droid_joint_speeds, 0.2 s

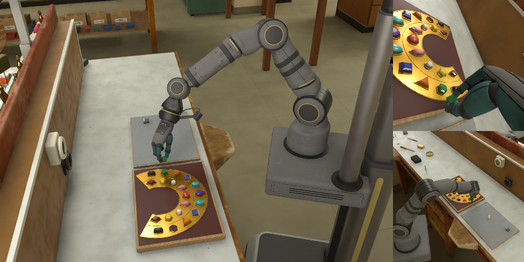R joints 14 29 37 99 20 34 -66, 491 216 55, 0 0 -100, 40 92 0, 6, tips 13 26 105, 13 53 106, 5 37 55. Torso joints 532. Base. Camera 155 1106 808, 20 -79 -57, -97 -23 -3

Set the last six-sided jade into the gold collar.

[-0.56, 0.04, -0.05, -0.08, -0.18, -0.13, 0.39, 1.00, 0.000, 0.000, 0.000, 0.000, 0.000, 0.000, 0.000, 0.000, 0.000, 0.000, 0.000, 0.000, 0.00]
